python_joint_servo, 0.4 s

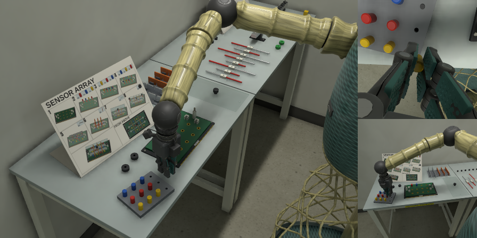R joints 99 9 71 91 99 71 -65, 711 172 101, 1 1 -100, -60 -80 -1, 11. Torso joints 710. Camera 548 1049 1058, 11 -76 -64, -99 -15 1
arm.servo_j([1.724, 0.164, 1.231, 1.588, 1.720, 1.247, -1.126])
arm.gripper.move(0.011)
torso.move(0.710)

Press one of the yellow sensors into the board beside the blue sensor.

arm.servo_j([1.760, 0.335, 1.222, 1.702, 1.717, 1.257, -1.124])
arm.gripper.move(0.000)
